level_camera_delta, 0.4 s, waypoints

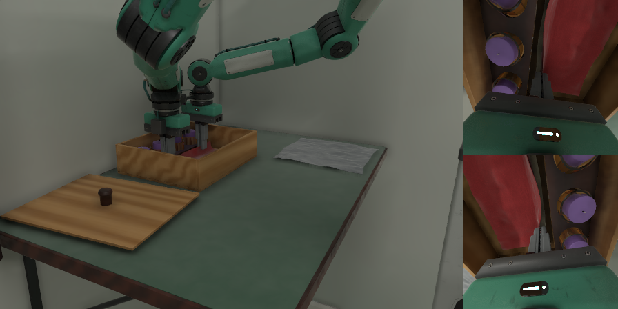R -84 336 1132, -1 100 0, -88 -1 47, 2. L -160 336 991, 0 100 0, 88 0 -48, 2. Base. Camera 371, 0 31 95, 100 -1 0

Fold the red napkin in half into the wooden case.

R500500500500501500522 L500500500499500500522 B500500500
